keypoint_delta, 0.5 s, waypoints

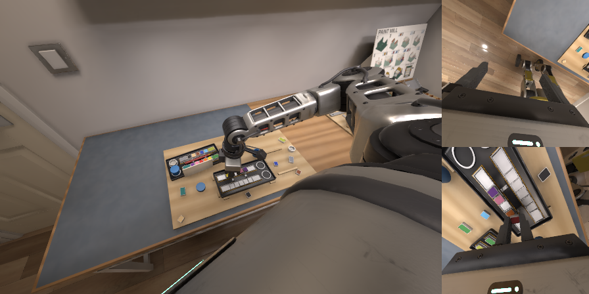R 38 478 283, 0 100 0, -6 0 -100, 18. L -394 214 -31, 0 100 0, 83 0 56, 110. Base. Head -34 50. Camera 535, 0 77 64, 100 0 0

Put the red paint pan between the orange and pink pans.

R523506516494500481510500519 L500501499 B500500500
